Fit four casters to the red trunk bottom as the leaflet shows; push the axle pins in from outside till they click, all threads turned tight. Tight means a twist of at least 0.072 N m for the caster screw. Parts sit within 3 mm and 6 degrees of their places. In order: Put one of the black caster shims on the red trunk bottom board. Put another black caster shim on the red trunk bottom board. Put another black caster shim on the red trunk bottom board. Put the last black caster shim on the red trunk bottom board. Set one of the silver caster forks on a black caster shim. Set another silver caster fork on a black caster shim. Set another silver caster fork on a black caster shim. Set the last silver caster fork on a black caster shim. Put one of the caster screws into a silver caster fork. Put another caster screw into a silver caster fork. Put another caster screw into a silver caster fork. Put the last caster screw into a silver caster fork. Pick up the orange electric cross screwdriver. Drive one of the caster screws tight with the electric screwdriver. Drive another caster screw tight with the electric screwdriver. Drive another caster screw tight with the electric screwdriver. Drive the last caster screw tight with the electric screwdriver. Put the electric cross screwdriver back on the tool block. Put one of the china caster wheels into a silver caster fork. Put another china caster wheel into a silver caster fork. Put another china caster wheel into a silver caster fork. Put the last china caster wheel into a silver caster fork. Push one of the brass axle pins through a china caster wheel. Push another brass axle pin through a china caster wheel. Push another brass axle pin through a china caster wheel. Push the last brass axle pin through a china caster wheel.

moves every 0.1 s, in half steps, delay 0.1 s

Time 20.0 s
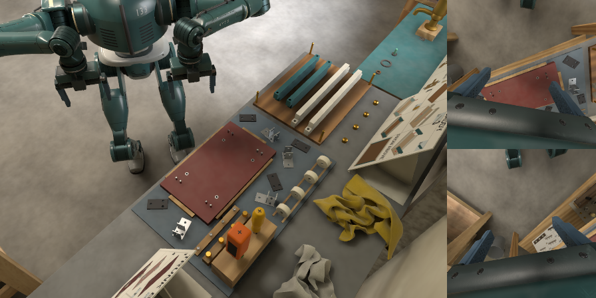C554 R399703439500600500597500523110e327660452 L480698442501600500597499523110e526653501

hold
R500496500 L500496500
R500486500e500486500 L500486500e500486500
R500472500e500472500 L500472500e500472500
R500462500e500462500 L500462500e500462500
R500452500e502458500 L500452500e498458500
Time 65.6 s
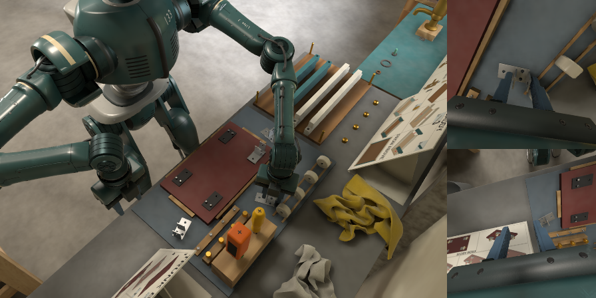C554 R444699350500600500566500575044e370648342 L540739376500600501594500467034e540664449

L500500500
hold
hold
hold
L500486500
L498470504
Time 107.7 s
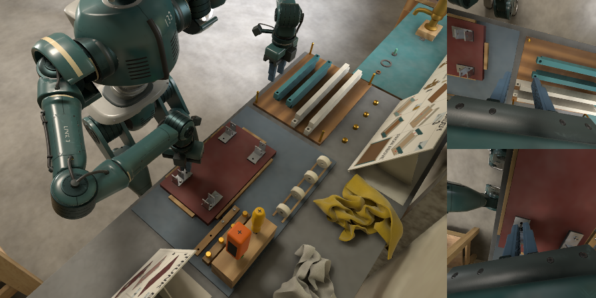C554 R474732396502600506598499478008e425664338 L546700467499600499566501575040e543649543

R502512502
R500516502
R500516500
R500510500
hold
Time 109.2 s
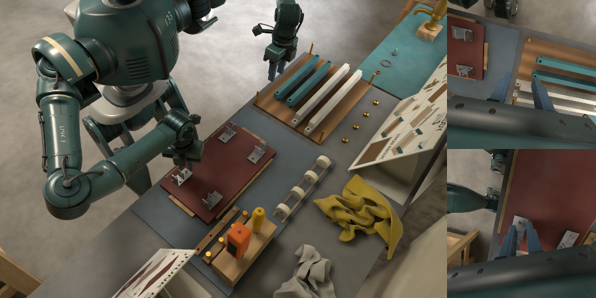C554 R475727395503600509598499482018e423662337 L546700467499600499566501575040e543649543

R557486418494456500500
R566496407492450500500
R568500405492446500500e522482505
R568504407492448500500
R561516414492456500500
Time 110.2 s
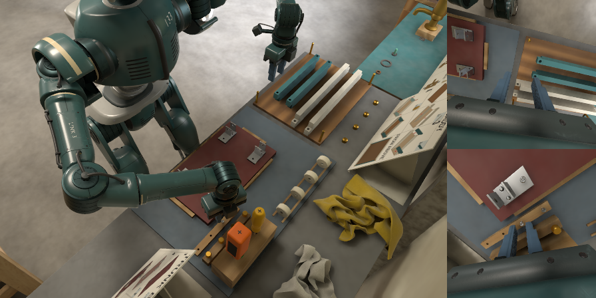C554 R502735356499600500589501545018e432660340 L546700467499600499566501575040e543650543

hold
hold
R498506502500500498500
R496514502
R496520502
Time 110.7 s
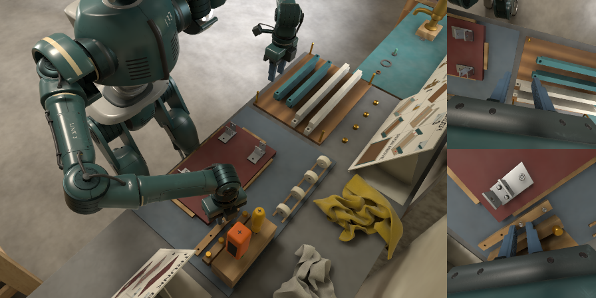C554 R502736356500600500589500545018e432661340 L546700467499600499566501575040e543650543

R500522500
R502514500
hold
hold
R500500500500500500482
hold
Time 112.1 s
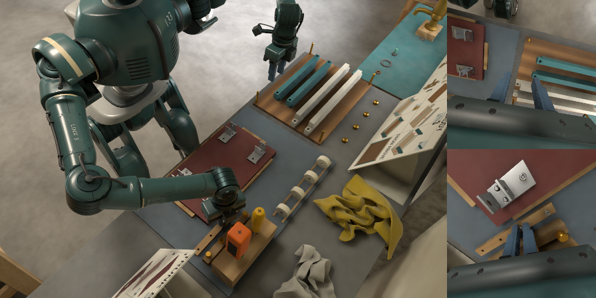C554 R502739356500600500589500545008e432663340 L546700467499600499566501575040e543650543

R515460535500510500500
R531466567500520500500
R543478588500530500500
R544490596500536500500
R544496600500538500500
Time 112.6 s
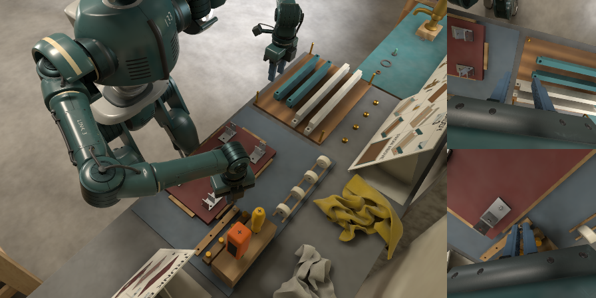C554 R509731372500600500596500529008e440660343 L546700467499600499566501575040e543650543

R546498600500538500500
R546496598500538500500
R546496598502540500500
R544498600502540500500
R540498592500536498500
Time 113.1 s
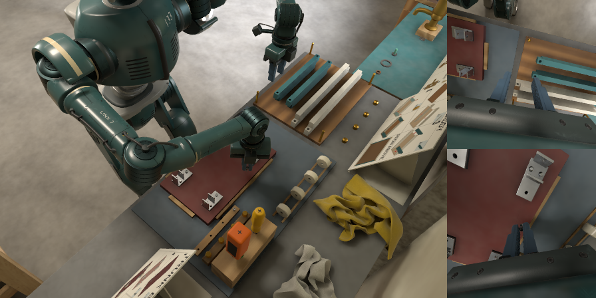C554 R522730399499600500600501491008e459662358 L546700467499600499566501575040e543650543

R526496557500522498500
hold
R500500500
hold
R500502500
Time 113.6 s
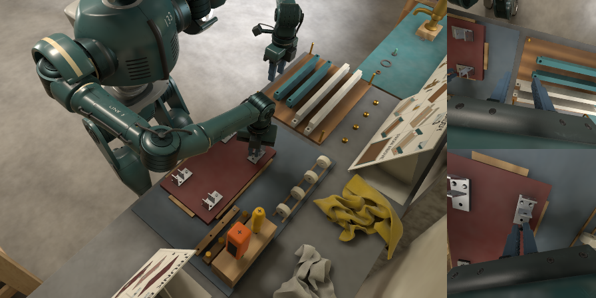C554 R527730409500600500598500478008e466663367 L546700467499600499566501575040e543650543

R502506500
R502512502498500498500
R500514504
R500514502
R500514500
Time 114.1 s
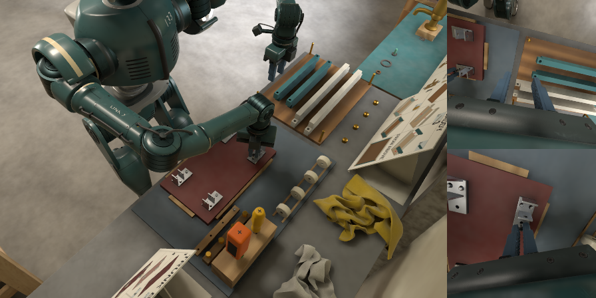C554 R527732409501600499598499478008e466664367 L546700467499600499566501575040e543650543

R500512500
R500514500
R500516500
hold
hold
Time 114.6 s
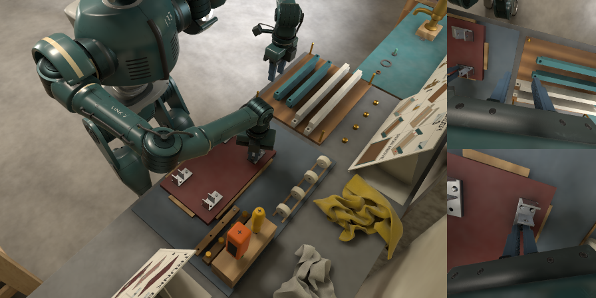C554 R527736409501600499598499478008e466666368 L546700467499600499566501575040e543650543

R500500500
hold
R500500500500500500510
R500500500
hold
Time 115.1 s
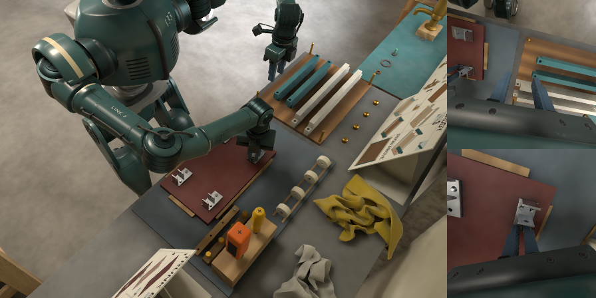C554 R527736409501600499598499478015e466667368 L546700467499600499566501575040e543650543

hold
R500496500
R500472500
R498450492500494500500
R488462459500472500500
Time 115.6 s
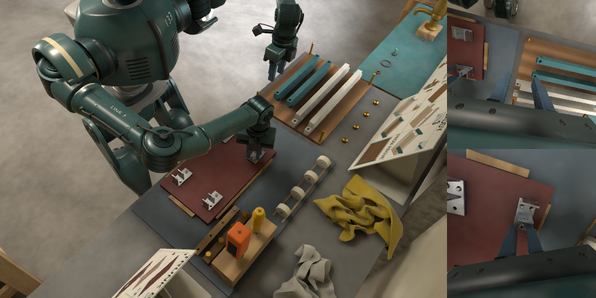C554 R527732409501600499598499479018e466665368 L546700467499600499566501575040e543650543

R473490427500450500500
R466508407500436500500
R464516401500430502500
R464520399500428502500
R464520397498426502500
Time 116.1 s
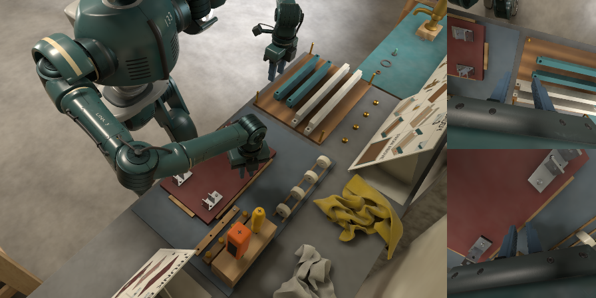C554 R519731387501600500595499531018e455662355 L546700467499600499566501575040e543650543

R462520398498426502500
R466518405500432502500
R478512441500458500500
R493504482
hold
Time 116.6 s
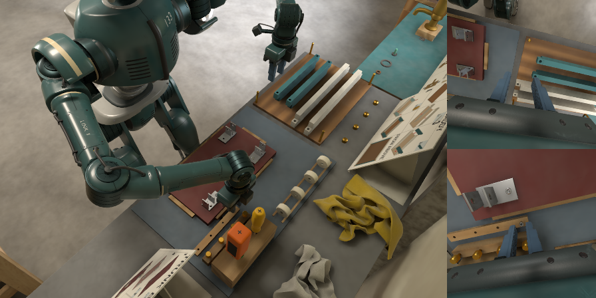C554 R510735366500600500566500575018e442662345 L546700467499600499566501575040e543650543

hold
R500506500500500502500
R500512502
R500518502
R502520500
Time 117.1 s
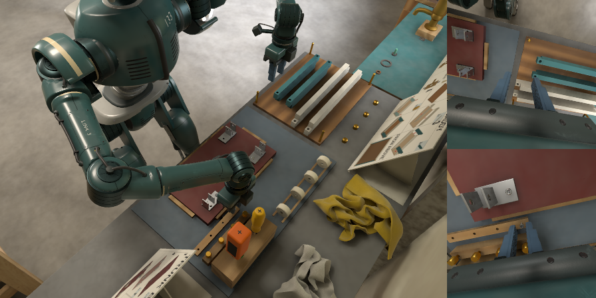C554 R510737366499600500566501575018e442663345 L546700467499600499566501575040e543650543

R500514500
hold
hold
R500500500500500500482
hold
hold
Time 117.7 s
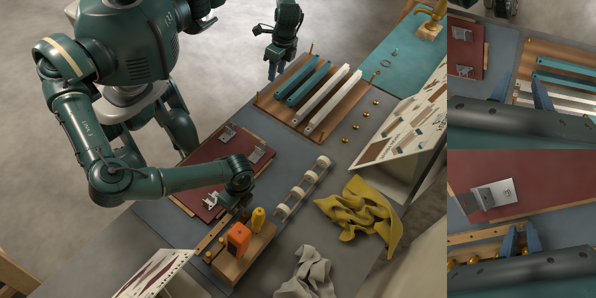C554 R510740366499600500566501575018e442664345 L546700467499600499566501575040e543650543

hold
hold
hold
R500484500
R500466508500502500500
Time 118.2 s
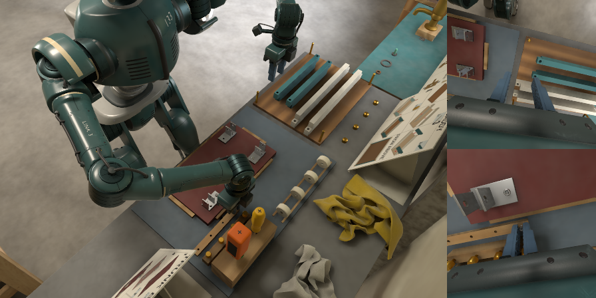C554 R510739366499600500566501575008e442664345 L546700467499600499566501575040e543650543

R494460542498516500500
R491464580498532500500e516478507
R488478606500546500500e531484517
R485492616502556500500e535502523
R483498619502560500500
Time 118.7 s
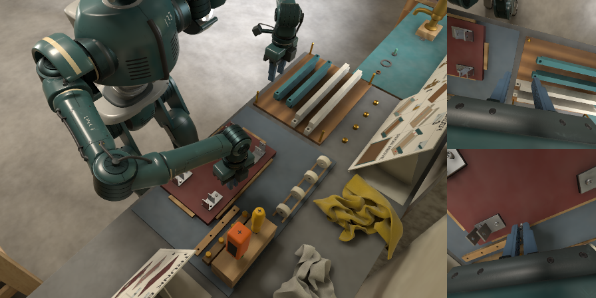C554 R509731384500600499584501555008e446659347 L546700467499600499566501575040e543650543

R485498620500562500500
R485496618500562500500
R485496618502562500500
R485498618502562500500
R486498610500556500500
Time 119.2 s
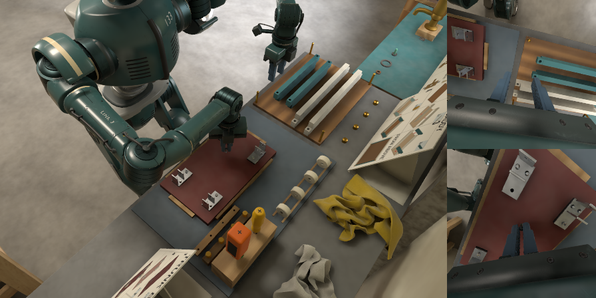C554 R505730417499600499600501500008e458663358 L546700467499600499566501575040e543650543

R491498568500534500500
R497500524
R500500500
R500500498500502500500
hold
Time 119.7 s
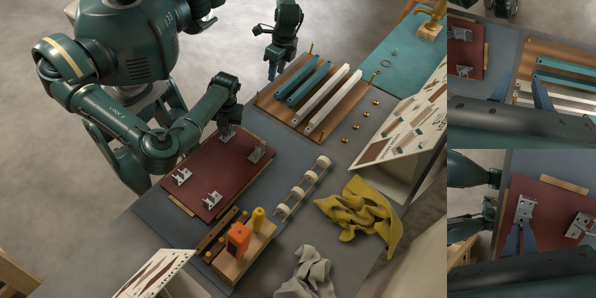C554 R503730429499600499598501479008e465665366 L546700467499600499566501575040e543650543

hold
R502512500502500498500
R502522502
R502520502502500498500
R500514502
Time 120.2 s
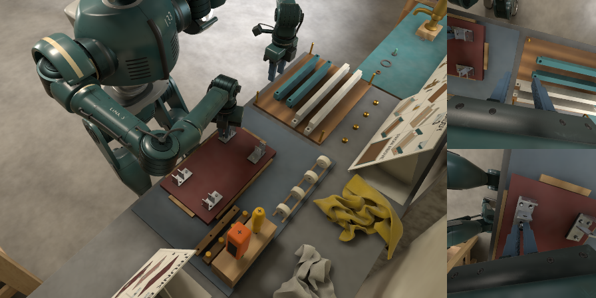C554 R504733429500600500598500478008e465667366 L546700467499600499566501575040e543650543

R500514500
R500516500
R500510500
hold
hold
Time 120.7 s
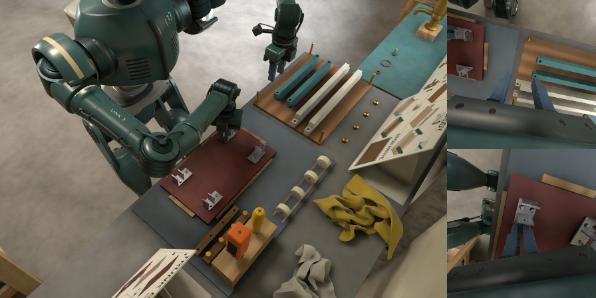C554 R504736430501600501598500478008e465669367 L546700467499600499566501575040e543650543

R500500500498500500510
hold
hold
hold
R500486500
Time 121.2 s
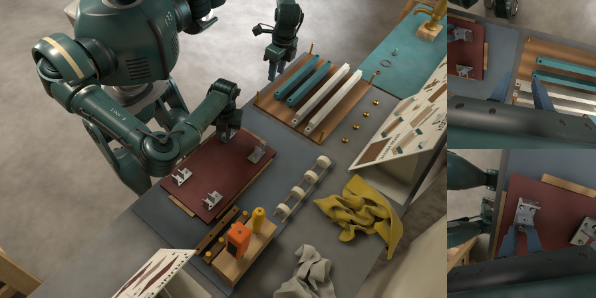C554 R504736429501600500598499478018e465669367 L546700467499600499566501575040e543650543

R500458500
R500436488500500500540
R501424470500500500540
R504418454500500500536
R504416444
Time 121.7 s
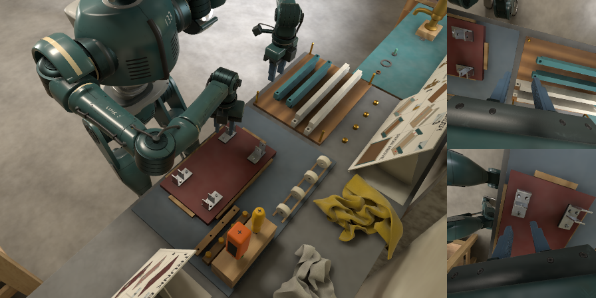C554 R504721425501600500598499478038e464662364 L546700467499600499566501575040e543650543

R504414440
R504412438
R505412436
R505414436
R505422430500502500500
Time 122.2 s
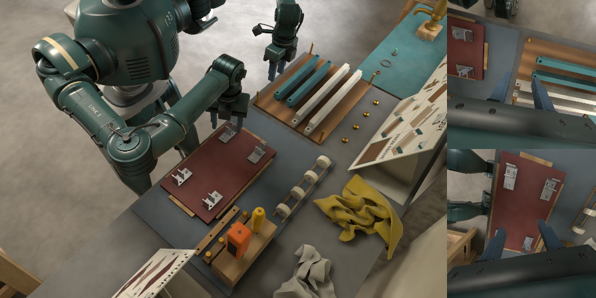C554 R505697408501600500598499478060e455649354 L546700467499600499566501575040e543650543

R505434416500508500500
R506454398500514502500
R508478388500518502500
R509494382498522500500
R509498378498524500500
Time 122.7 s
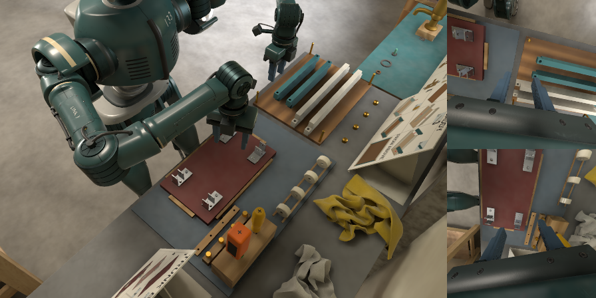C554 R506684382501600501594500467060e444643346 L546700467499600499566501575040e543650543

R509500378498524502500
R509500380498524502500
R509498380498524500500
R509498378498524500500
R509498380498524500500
